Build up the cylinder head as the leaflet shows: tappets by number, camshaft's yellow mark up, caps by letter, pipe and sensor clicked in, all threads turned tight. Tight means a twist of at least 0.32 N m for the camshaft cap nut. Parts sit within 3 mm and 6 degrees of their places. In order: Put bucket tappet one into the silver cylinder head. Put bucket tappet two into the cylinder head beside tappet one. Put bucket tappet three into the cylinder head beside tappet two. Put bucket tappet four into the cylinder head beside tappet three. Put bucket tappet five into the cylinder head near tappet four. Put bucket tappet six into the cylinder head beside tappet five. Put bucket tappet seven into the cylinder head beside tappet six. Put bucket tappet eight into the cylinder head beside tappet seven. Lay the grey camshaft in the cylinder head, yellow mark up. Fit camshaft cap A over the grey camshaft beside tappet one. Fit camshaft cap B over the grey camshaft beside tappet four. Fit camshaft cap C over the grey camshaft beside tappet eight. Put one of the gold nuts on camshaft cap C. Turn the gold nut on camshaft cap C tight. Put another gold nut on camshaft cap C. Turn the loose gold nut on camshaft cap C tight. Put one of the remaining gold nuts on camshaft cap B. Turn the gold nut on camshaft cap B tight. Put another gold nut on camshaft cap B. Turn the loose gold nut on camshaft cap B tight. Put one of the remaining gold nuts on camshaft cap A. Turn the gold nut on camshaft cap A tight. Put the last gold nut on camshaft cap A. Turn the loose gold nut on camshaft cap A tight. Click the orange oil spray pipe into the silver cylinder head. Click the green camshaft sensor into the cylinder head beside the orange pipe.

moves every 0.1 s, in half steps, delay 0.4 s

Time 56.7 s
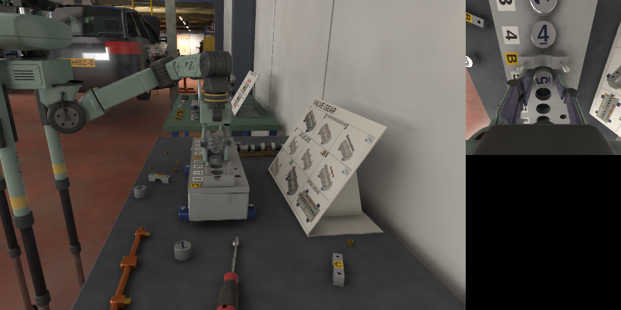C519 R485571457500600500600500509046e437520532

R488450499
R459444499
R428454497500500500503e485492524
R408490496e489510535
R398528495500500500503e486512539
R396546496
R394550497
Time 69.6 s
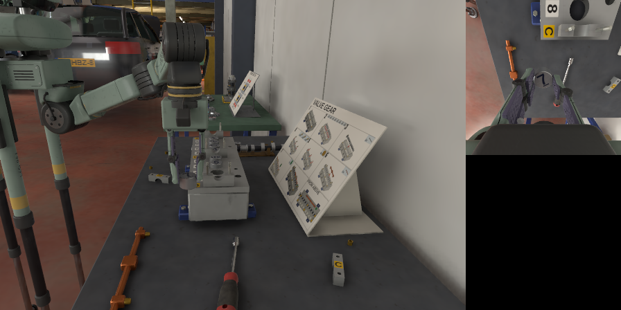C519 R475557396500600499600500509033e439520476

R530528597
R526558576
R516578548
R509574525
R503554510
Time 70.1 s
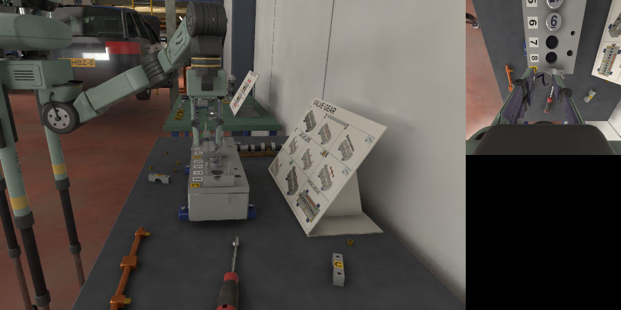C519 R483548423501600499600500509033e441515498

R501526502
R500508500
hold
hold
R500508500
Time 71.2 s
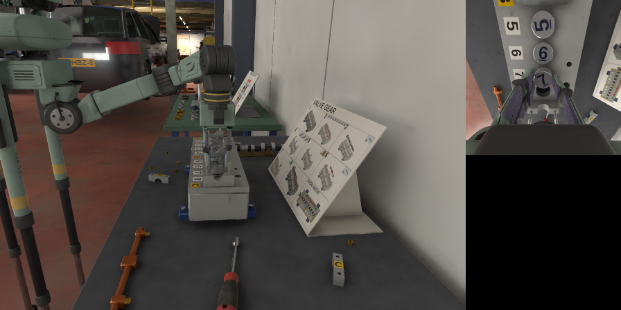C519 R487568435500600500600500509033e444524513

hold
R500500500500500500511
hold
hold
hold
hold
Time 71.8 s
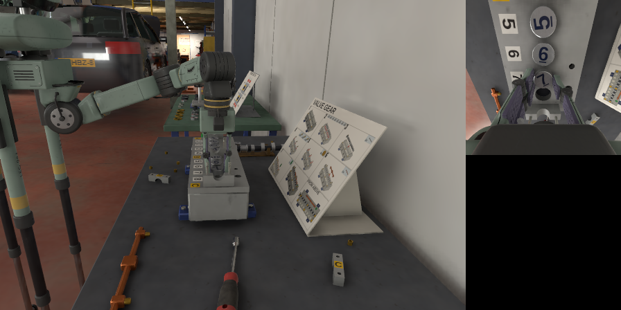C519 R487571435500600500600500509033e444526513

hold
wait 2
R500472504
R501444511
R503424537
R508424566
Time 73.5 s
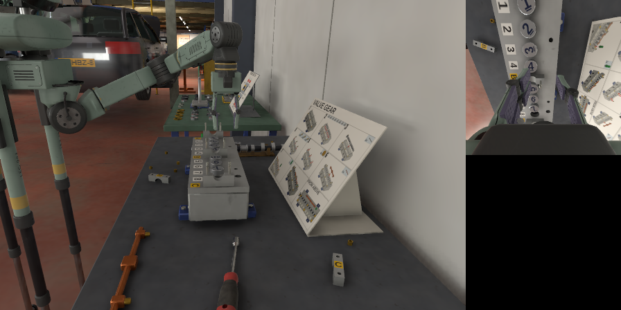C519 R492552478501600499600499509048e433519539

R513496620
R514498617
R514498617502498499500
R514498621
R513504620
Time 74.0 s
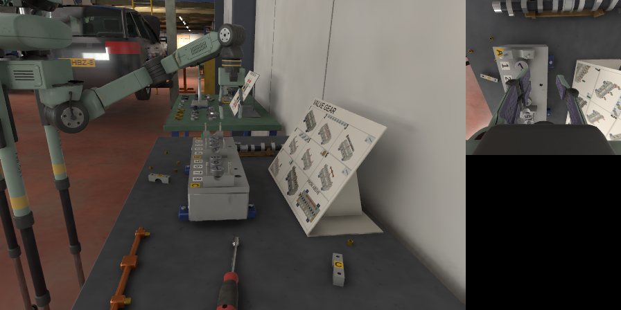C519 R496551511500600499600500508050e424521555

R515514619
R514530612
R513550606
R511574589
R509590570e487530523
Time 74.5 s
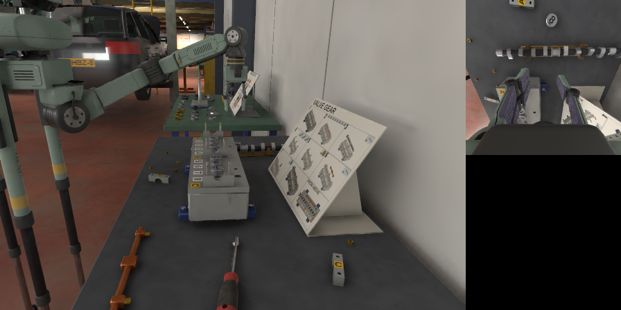C519 R499552544500600499600500509051e417522563

R508604550
R505604531
R503586514
R500560504
R500532500
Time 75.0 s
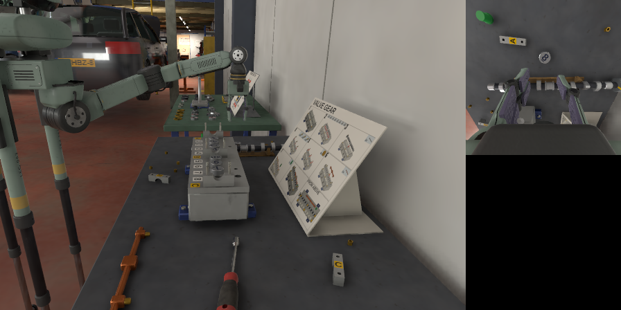C519 R502570569500600500600500509051e415530568

R500510500
hold
hold
R501516497
R501532497
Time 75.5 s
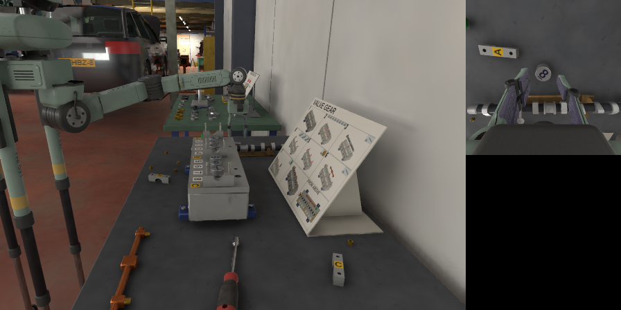C519 R503587572500600500600500509051e413539572

R499538498
R500532500
R500518500
hold
hold
R500500500500500500476
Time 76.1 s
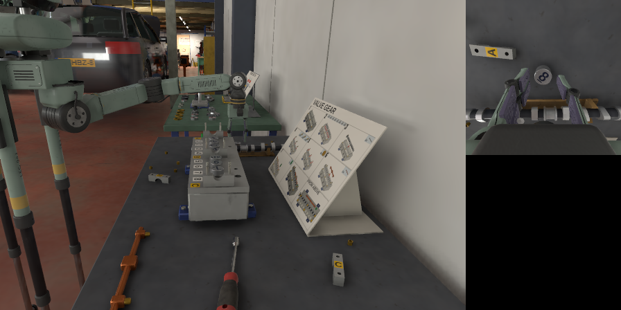C519 R503593572500600500600500509051e413542573

R500500500
hold
hold
hold
hold
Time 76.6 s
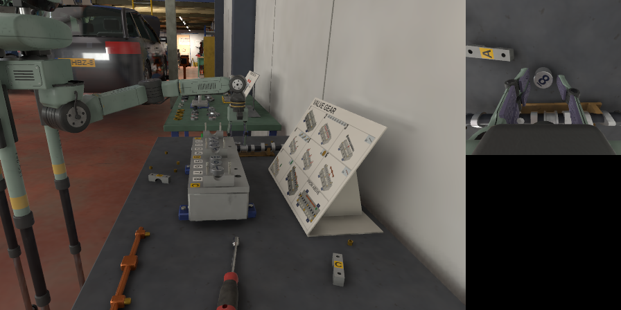C519 R503595572500600500600500509050e413543573

hold
hold
R500500500500500500504
hold
hold
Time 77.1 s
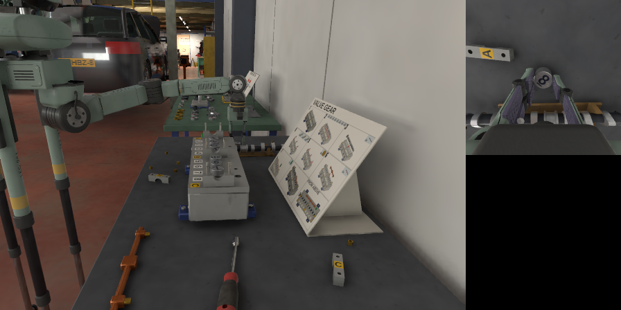C519 R503595572500600500600500509033e413543573

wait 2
R499472498
R500442496
R500412487
R498396474
R495390455
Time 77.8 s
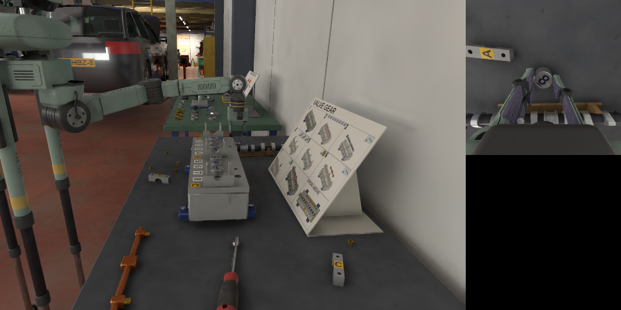C519 R503595572500600500600500509033e413543573

R493400436
R493416418
R490432404
R489452393
R490466386
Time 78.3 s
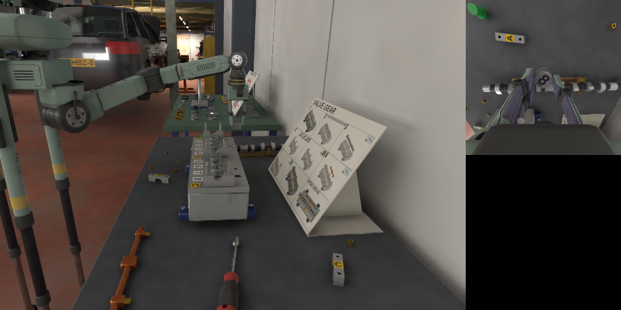C519 R502569564500600500600500509033e414531570

R489480384
R489486379
R488488378
R488488378
R488490382
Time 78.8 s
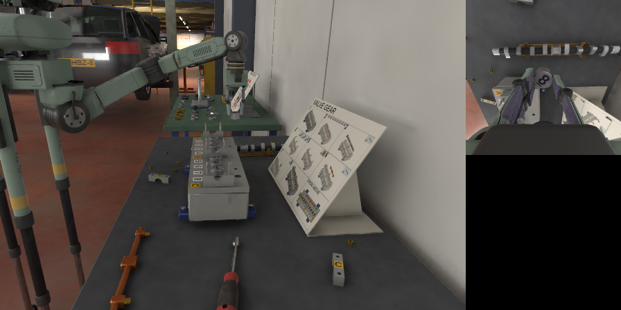C519 R499554536500600500600500509033e417521563

R489490384
R488488382
R488488382
R490488381
R489488379
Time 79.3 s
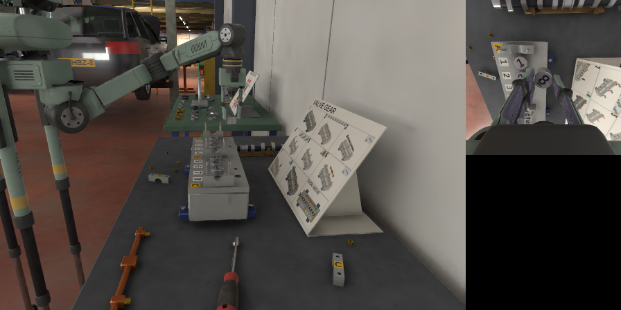C519 R496551502500600500600500509033e424517553

R488488378
R488488382
R488488382
R488492382
R489508384
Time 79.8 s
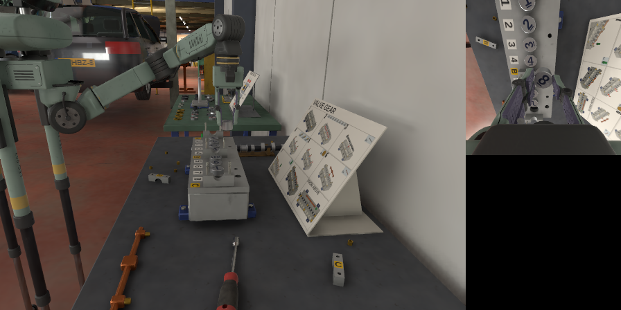C519 R492548469500600500600500509033e433514534

R490530390
R492562416
R494582440
R497580468
R499558489
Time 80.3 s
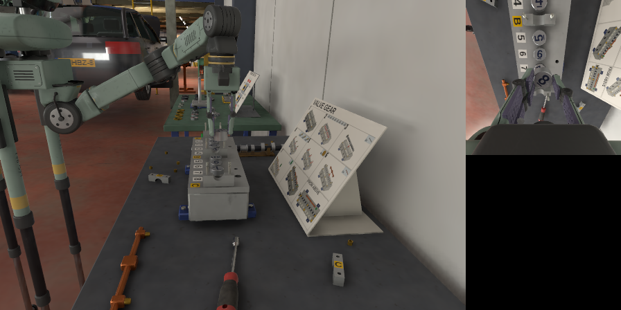C519 R489548436500600501600500509033e439513509

R500530500
R501508502
hold
hold
hold
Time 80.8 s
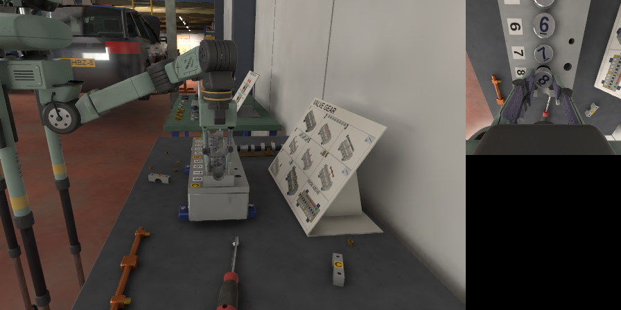C519 R488566425500600500600500509033e443521501

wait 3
R500508500
R500518500
R500524500
R500522500
R500512500
hold
hold
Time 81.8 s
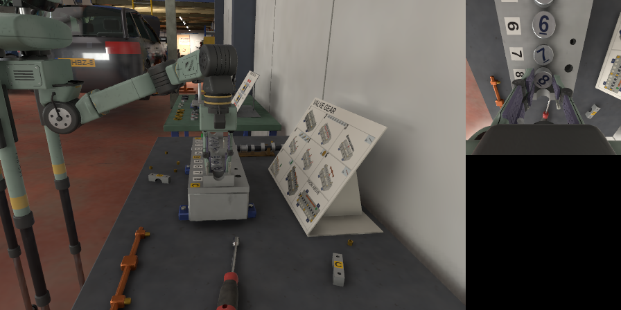C519 R488568425500600500600500509033e444522502

R500500500500500500512
hold
hold
hold
hold
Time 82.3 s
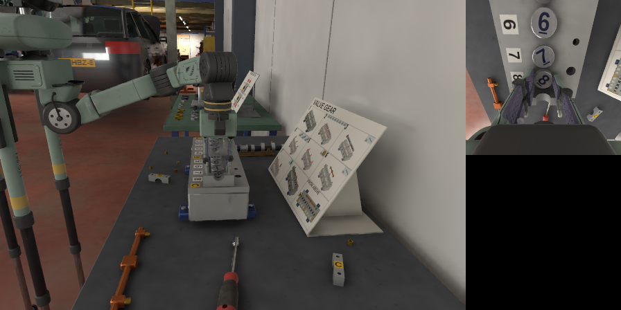C519 R488571425500600500600500509033e444523503

hold
R501474502
R501444506500498500500
R504418521500492500500
R508410541500486500500
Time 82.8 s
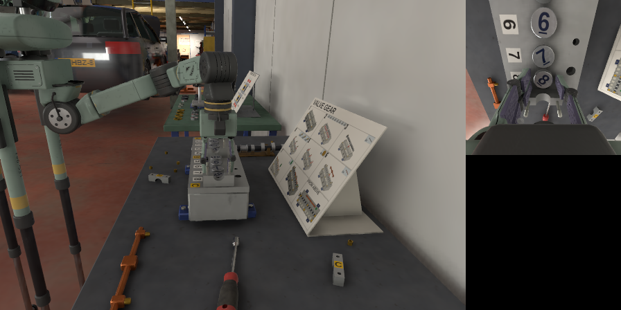C519 R488571425500600500600500509045e444523503

R517424570500474500500
R522448594500464500503
R526480610500460500500
R525504613501458502500
R527516612501456502500
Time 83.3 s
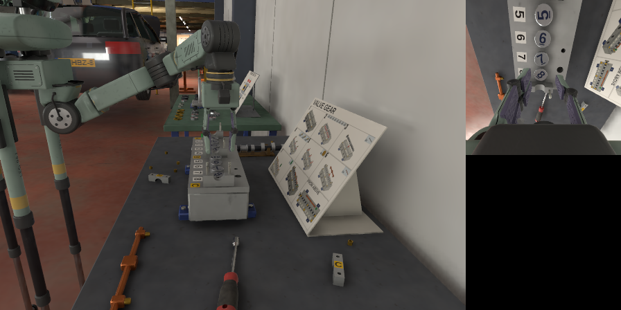C519 R489553431500600500598500517045e442516503

R526520610500458500500
R527522612500458500500
R528524614501456502500
R526524610503458501503
R526524615502458499500
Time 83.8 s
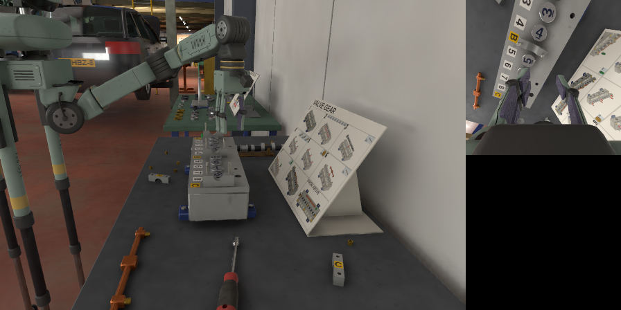C519 R497551462500600500584500554048e437513523

R525522613500458500500
R526522615500456500500
R528522614502456499500
R526522610502458499503
R525522613500458500500
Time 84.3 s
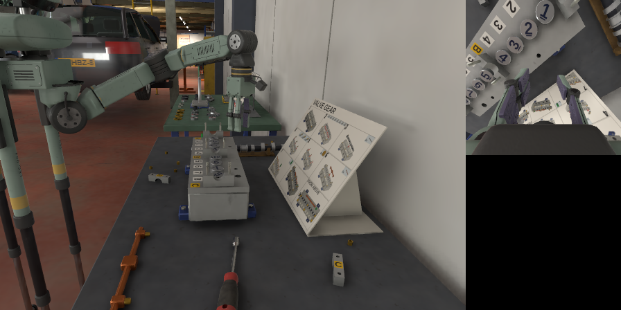C519 R504557493500600500556500583051e431515540

R526522615500458500500
R527524612502458499500
R524528607502460499500
R521546593500464500500
R518564574502472499500
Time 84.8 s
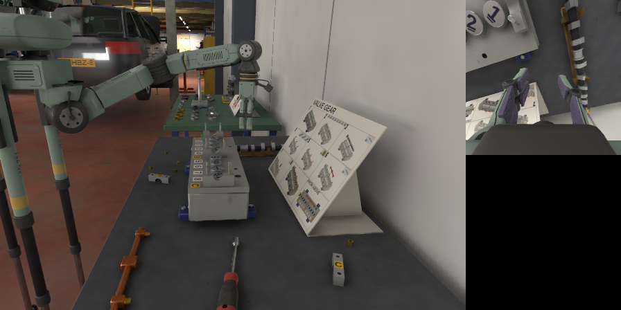C519 R511563524500600499517501599054e427519550

R512566545502482499500
R504552516
R501528502
R500508500
hold
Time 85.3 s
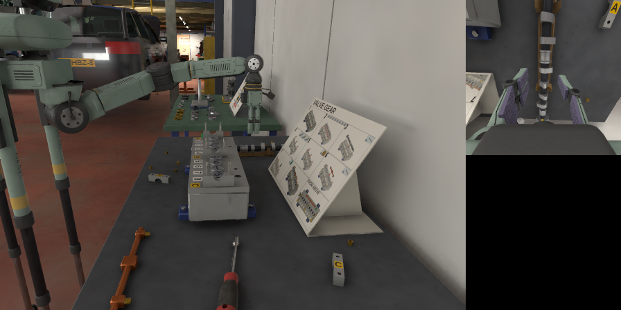C519 R517576550500600500484500599054e428526554

hold
R502516499502500499500
R501536497503500501500
R499548498
R499548498
R500542500
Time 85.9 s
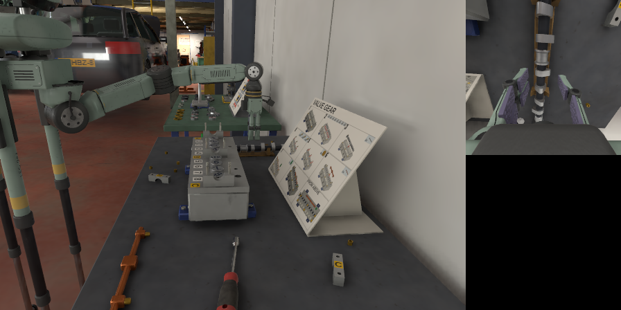C519 R517581551500600500483500599054e427529555

R500534500
R500518500
hold
R500500500
R500500500500500500460
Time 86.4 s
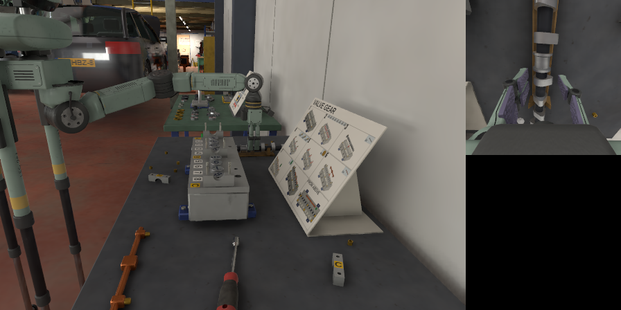C519 R517592550500600501483499598054e427534557

R500500500500500500460
R500500500500500500460
R500500500500500500460
R500500500500500500460
R500500500502500499463
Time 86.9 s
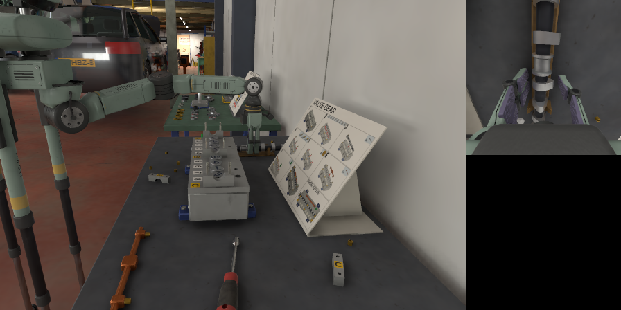C519 R517595550500600501483499598054e427535558

hold
R500500500500500500500
hold
hold
R500476500
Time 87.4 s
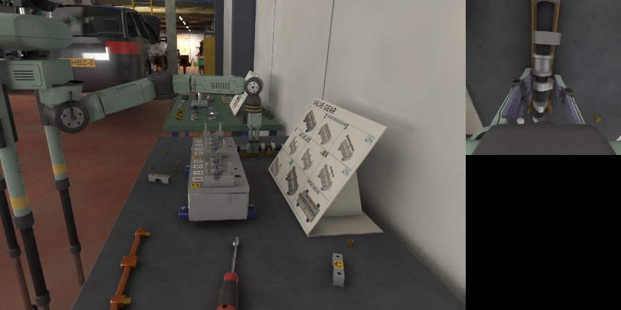C519 R517595550500600502483498599037e427535558

R500450500
R500410500
R499372498
R499370498
R500388500
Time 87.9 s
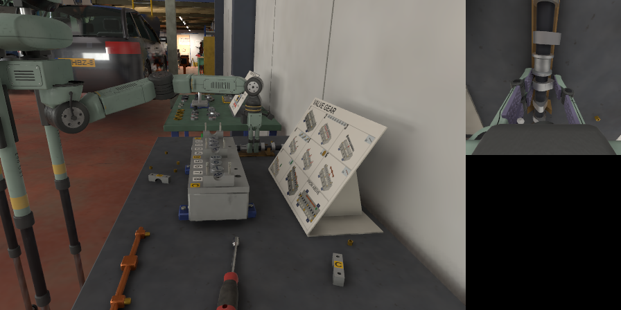C519 R517594550499600502483498598037e427535558

R499416498
R497438499
R497460499
hold
R497490499
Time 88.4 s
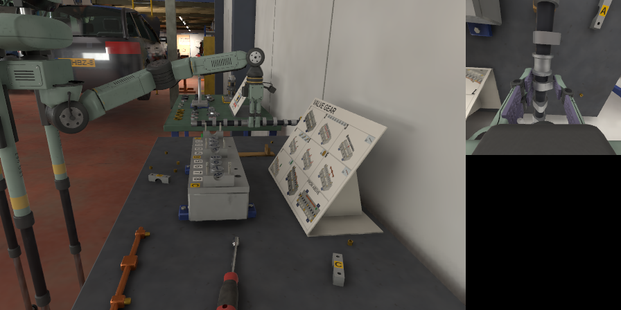C519 R518566550500600501483499599037e429524551

hold
hold
hold
hold
R495486498
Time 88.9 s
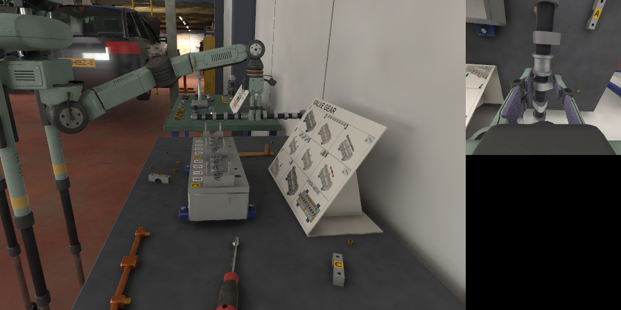C519 R518561550500600502483498598037e429521548

hold
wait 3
B497495500
B492485500
B488476500
B485470500
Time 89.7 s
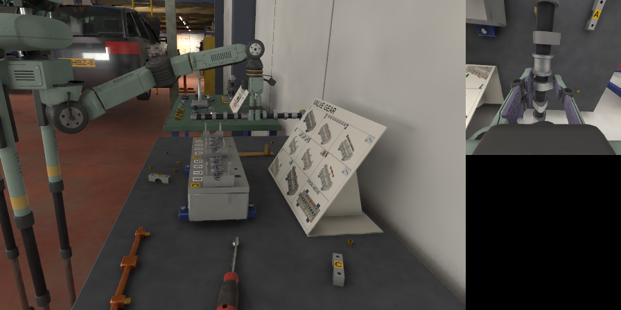C519 R517561550500600502483498598037e429521548

B485470499
B487474500
B492483500
hold
R497490504498500501500
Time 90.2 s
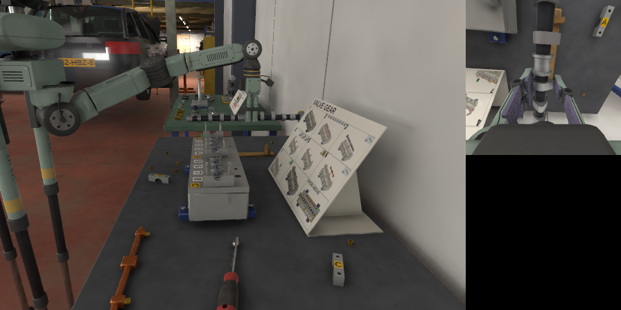C519 R514561541500600502483498599037e425521539

hold
hold
hold
hold
hold
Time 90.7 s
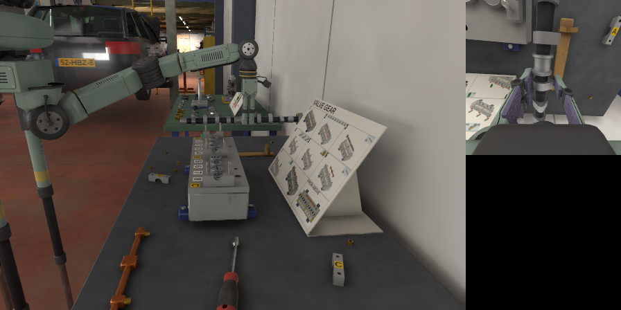C519 R510561532500600502483498599037e422521531

R497486499
hold
hold
R497466499
R494446497500498500500
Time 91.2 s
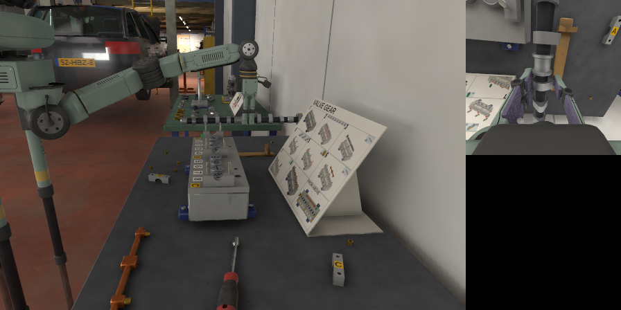C519 R510561533500600501483499599037e422521531

R476444485500484500500
R455456474499470498500
R439468466499464498500
R430474462498462501500
R431478459496460502500
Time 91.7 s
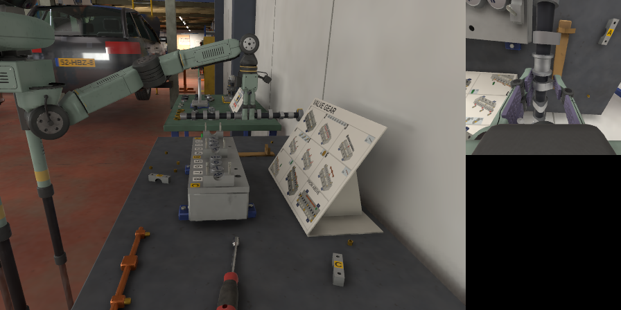C519 R510556532500600501481499598037e423520528

R434480460496460502500e458492536
R436480459499460503500e463502533
R439480457498460501500e469502527
R442478454498458501500e467494519
R445478452496458502500e476496515
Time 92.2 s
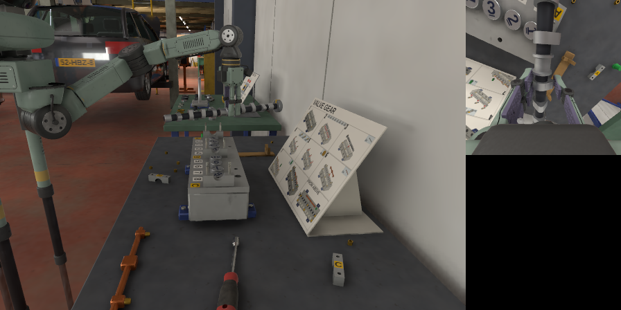C519 R493551522501600501445499583037e408511540

R452478451496460502500e485500510
R456480446496460502500e488496504
R465480446498460501500e500502500
R475478439498458501500e510500493
R492478432497458499500e523494479
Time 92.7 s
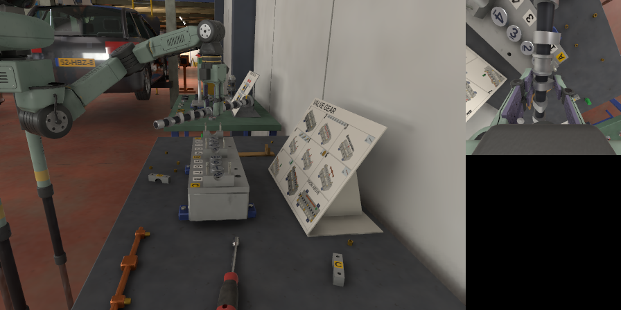C519 R478548510500600501416500554037e399510547

R509478427497462499500e540502468
R527480423497464499500e553500454
R540484421498468501500e554492440
R542498426497472499500e547494444
R536516439499478498500e538502455
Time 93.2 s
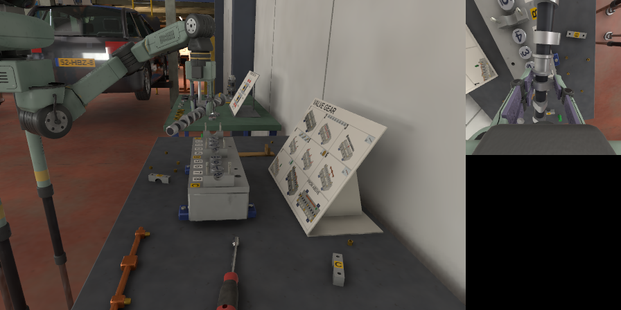C519 R472546494500600501401500515037e401509546

R522542464499486498500e523514483
R507558487e509524509
R500552500e502524517
R498532501e501514511
R497510499e499506507
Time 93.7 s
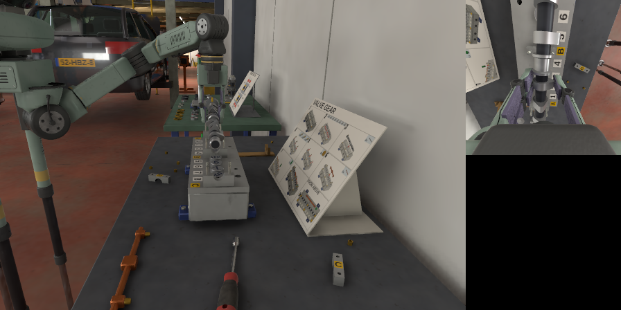C519 R482549474500600501401500485037e415509531

Re497500504
hold
hold
hold
hold
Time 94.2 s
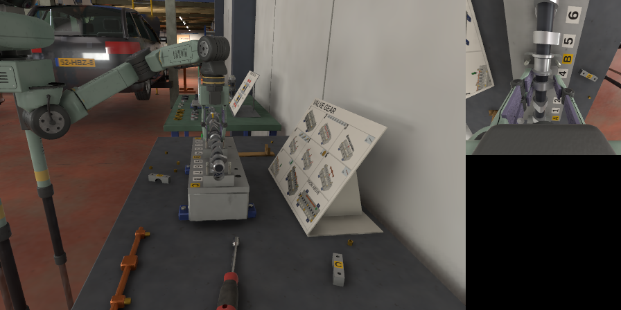C519 R483561474500600500401500485037e417515534

hold
R500488500
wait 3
R496494502496500497500
R496502502495500498500
R496508502
R497508499
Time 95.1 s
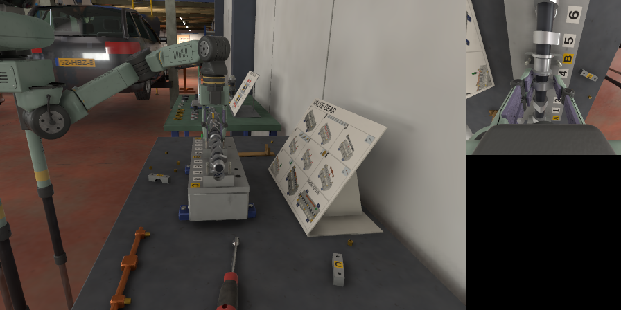C519 R483561474500600500401500485037e417515534

R497508499
R497506499
R498500501
hold
hold
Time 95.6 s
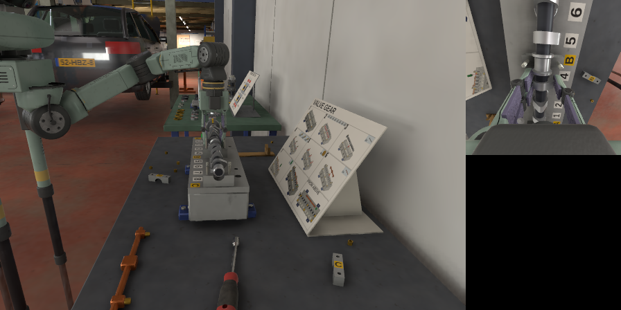C519 R483566474500600498401500485037e416517536

hold
R497498499500500500513
hold
R498498501
R501502502500500500500
hold
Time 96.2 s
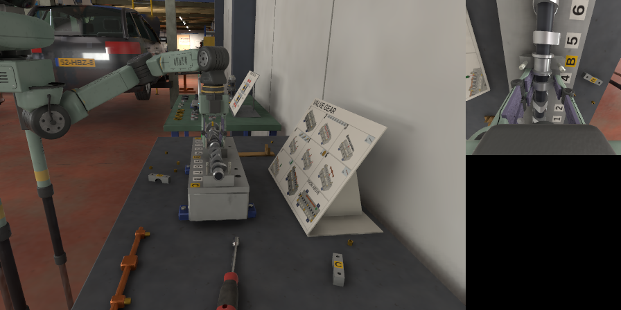C519 R483568474500600498401500485037e416518536

hold
hold
hold
hold
hold
R502502499
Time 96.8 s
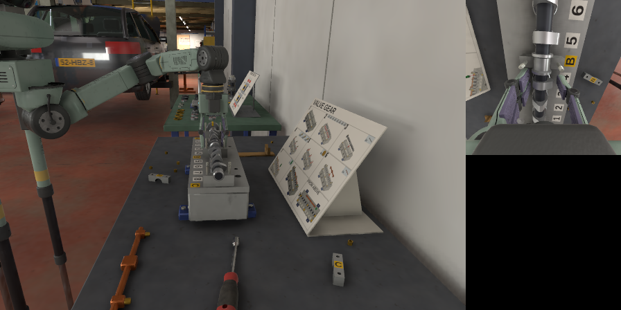C519 R482568474500600498401500485050e416518536

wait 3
R500474504
R499448512500500500503
R498430535500502500500
R497428563500504500506
R497454590500504500500
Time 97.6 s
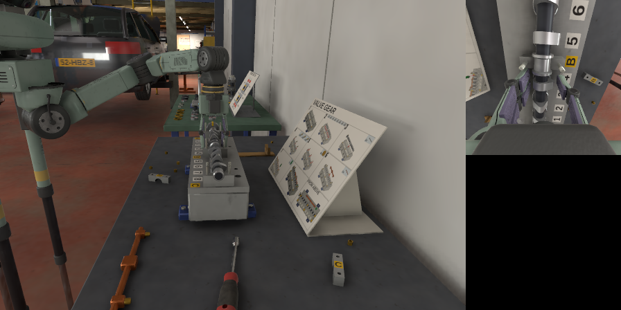C519 R483568474500600498401500485050e417518536

R496480608500504500505
R497500615503504501500
R497506615503504501506
R496508613500504500500
R496508617500504500505
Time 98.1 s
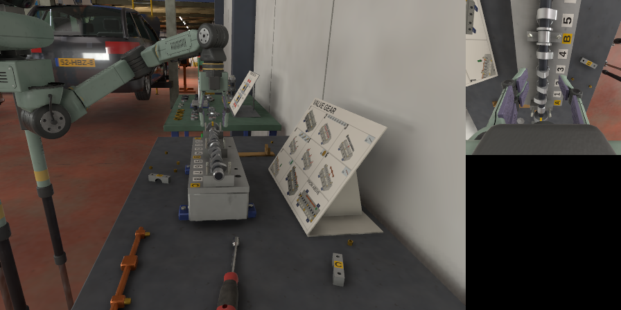C519 R482552487501600498401501488057e410512540

R496508617503506501500
R498508616503506501505
R497508615502504499500
R496510617502504499506
R495512615502504499500
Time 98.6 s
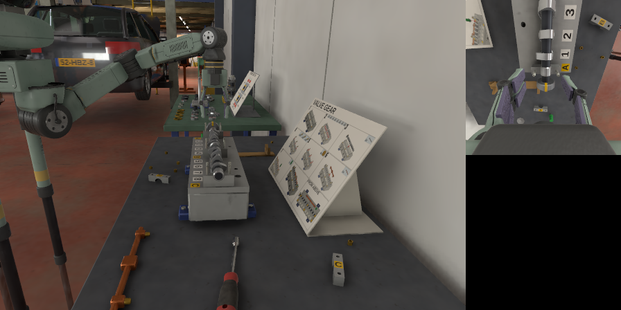C519 R481553519501600498400500491069e399516551

R497516615503504501505
R497530606503504501500
R497548601502504499503
R497570590502504499500
R499586571
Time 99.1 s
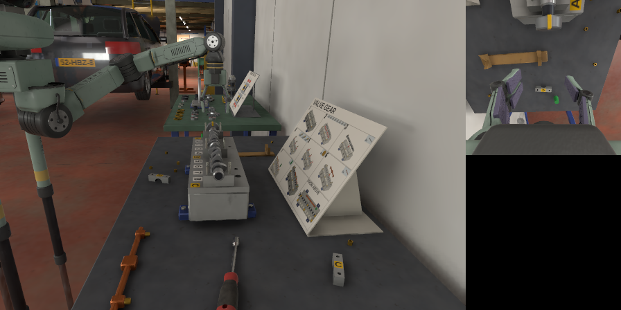C519 R480556552501600499400501496079e393520557

R502598551502502499500e497556520
R501598531502502499500
R500580513
R500558504
R501528502
